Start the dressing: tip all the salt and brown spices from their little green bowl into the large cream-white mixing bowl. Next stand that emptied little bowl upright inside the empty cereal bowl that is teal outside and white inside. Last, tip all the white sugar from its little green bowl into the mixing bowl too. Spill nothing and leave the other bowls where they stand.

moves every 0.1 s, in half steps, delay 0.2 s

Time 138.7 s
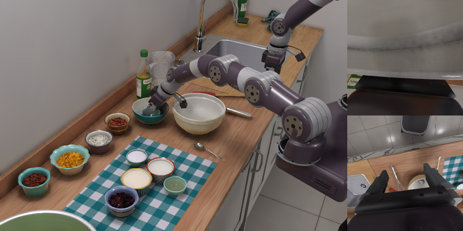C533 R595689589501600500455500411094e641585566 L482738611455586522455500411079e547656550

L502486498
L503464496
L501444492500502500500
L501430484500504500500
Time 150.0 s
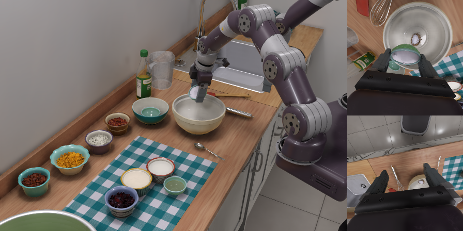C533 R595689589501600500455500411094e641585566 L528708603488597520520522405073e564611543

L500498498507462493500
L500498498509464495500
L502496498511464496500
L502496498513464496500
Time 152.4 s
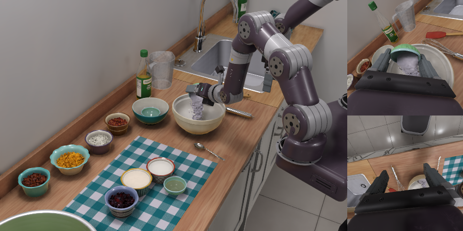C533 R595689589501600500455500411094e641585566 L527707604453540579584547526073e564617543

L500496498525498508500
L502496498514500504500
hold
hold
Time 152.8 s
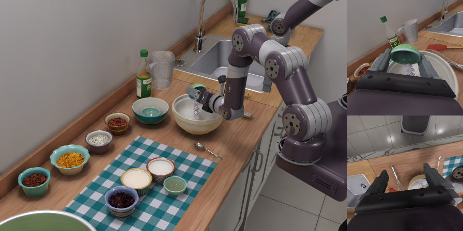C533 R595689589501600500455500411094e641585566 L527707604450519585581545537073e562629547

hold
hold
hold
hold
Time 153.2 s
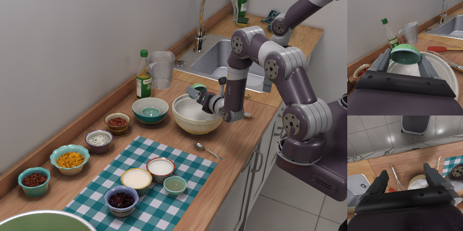C533 R595689589501600500455500411094e641585566 L528706604450516585581544539073e561629547

hold
hold
hold
hold
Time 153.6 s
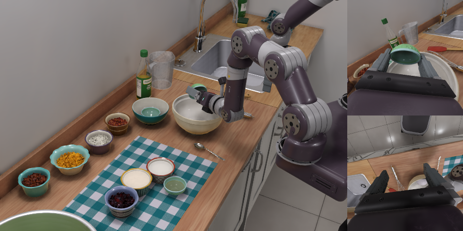C533 R595689589501600500455500411094e641585566 L527706604450516585581544539073e561629547

L492496489495498505500
L483494479490496513500
L480494475481498517500
L480496473474498522500
L478496472470500524500
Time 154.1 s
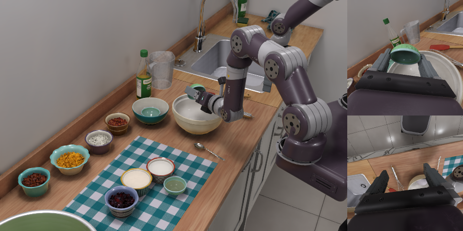C533 R595689589501600500455500411094e641585566 L525706602448517584578549538073e560628546

L480498473468502521500
L480498473468502521500
L478498472468502521500
L478498470469504519500
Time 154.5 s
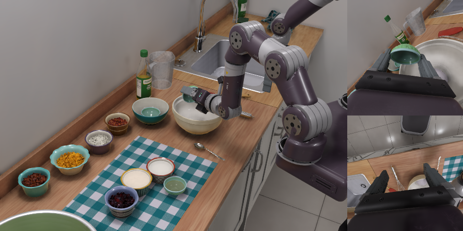C533 R595689589501600500455500411094e641585566 L521706597445524580569567527073e559623542

L476498470469504519500
L476498470467506517500
L476498470467506517500
L477500468467506517500
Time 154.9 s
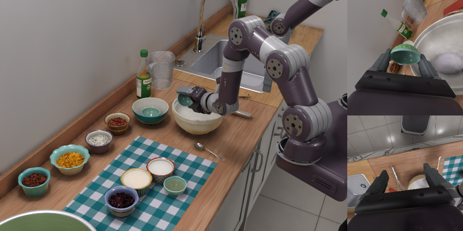C533 R595689589501600500455500411094e641585566 L516706591443534574558581508073e557618538

L477500468467506517500
L475500468467508515500
L473500465467510515500
L473500465466510513500
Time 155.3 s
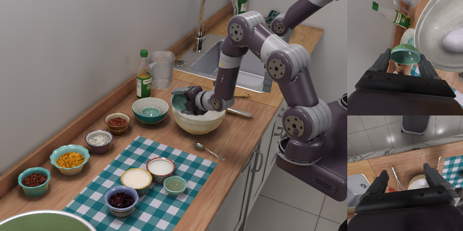C533 R595689589501600500455500411094e641585566 L510706584440545566545587480073e556613533

L473500465466510513500
L473502463466512513500
L473504463466512511500
L471502463466512509500
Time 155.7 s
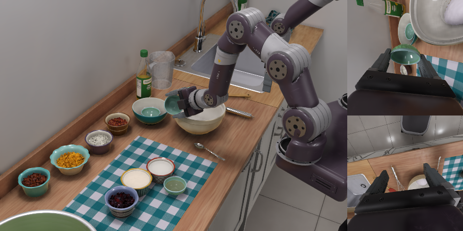C533 R595689589501600500455500411094e641585566 L504707578440554559535584458073e554609529

L470502461466514509500
L470506459466516509500
L470506459467516507500
L470508461467516505500
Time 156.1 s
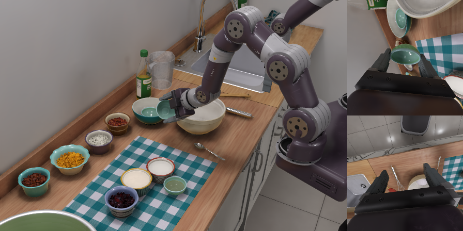C533 R595689589501600500455500411094e641585566 L497708570441563549523572435073e552607524

L470510461467518503500
L468510459469518503500
L466512456469520503500
L466516456467522501500
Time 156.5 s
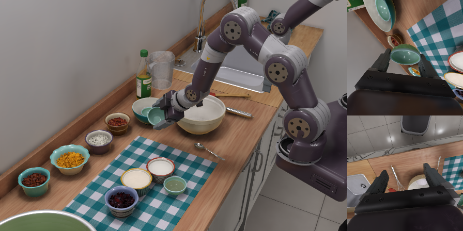C533 R595689589501600500455500411094e641585566 L489711560444573538508551415073e548607520

L468522457470522499500
L470526459472522500500
L472530461472524498500
L475538466472526500500
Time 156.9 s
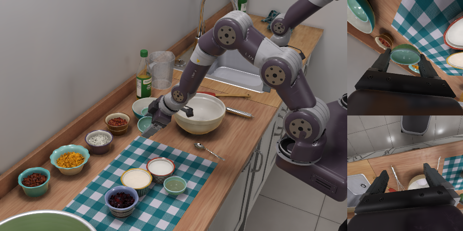C533 R595689589501600500455500411094e641585566 L481715551449581529493530405073e543609517

L478546470475528502500
L484554475479528505500
L491558482483526505500
L498560490489518504500
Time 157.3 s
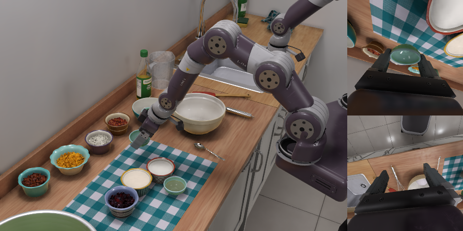C533 R595689589501600500455500411094e641585566 L476722544453586522476512404073e536616515

L501556494495508503500
L502542498
L502526498
L504512499
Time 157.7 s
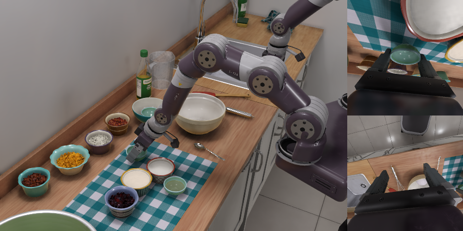C533 R595689589501600500455500411094e641585566 L473737541454587520460500408073e531626516

hold
hold
hold
hold
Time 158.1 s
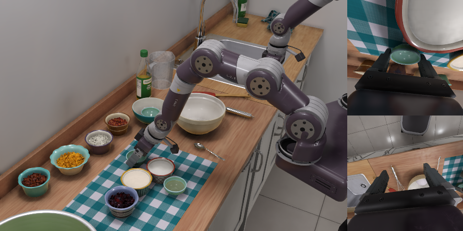C533 R595689589501600500455500411094e641585566 L473741541454587520460500408073e530630517

hold
L502496502
hold
L504496501
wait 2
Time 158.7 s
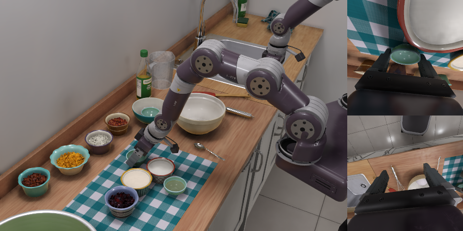C533 R595689589501600500455500411094e641585566 L473741541454587520460500408073e530630517

L502498498500500500521
hold
hold
hold
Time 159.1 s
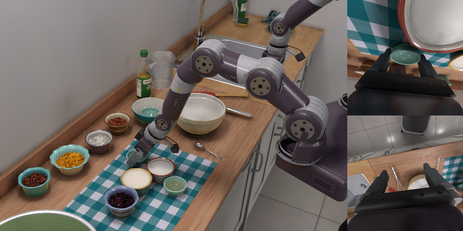C533 R595689589501600500455500411094e641585566 L473741541454587520460500408081e530630517

L502488500
L502470500
L506444499
L510418498
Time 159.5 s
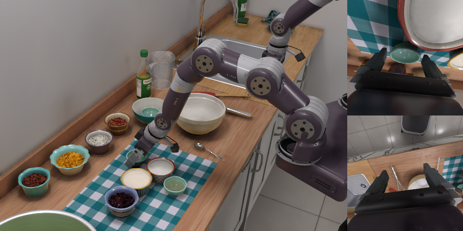C533 R595689589501600500455500411094e641585566 L473740541454587520460500408094e530629517

L515404494
L522402491
L522416491
L519440493
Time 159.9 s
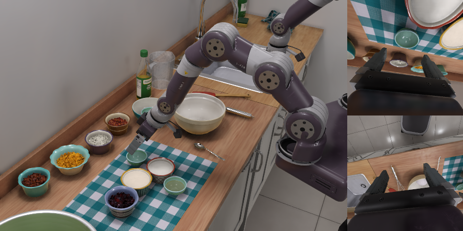C533 R595689589501600500455500411094e641585566 L475722540454586520460500408094e536616514

L513466494
L507484497
L502496498
hold
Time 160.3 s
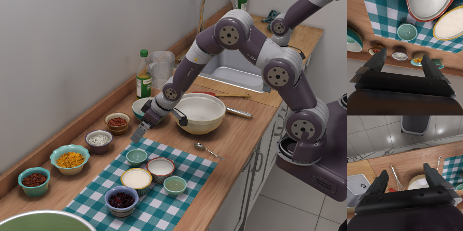C533 R595689589501600500455500411094e640585566 L479711539454586520460500408094e543606511

hold
hold
hold
hold
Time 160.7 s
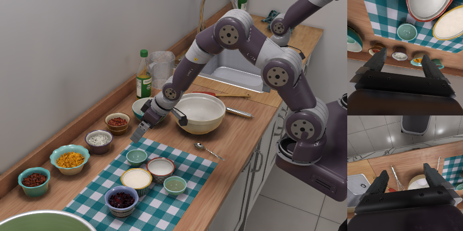C533 R595689589501600500455500411094e641585566 L479711539454587520460500408094e543605511

hold
hold
hold
hold
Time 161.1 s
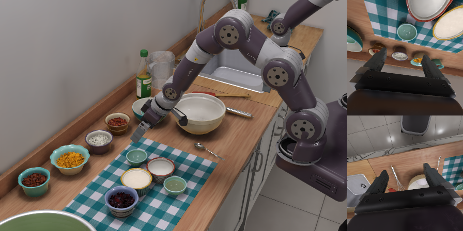C533 R595689589501600500455500411094e641585566 L479711539454587520460500408094e543605511

hold
hold
hold
hold
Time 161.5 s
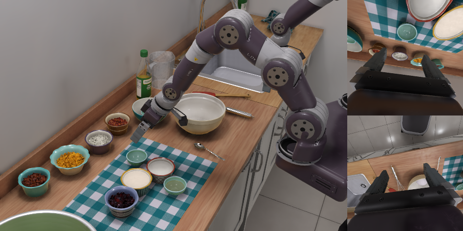C533 R595689589501600500455500411094e641585566 L479711539454587520460500408094e543605511

done
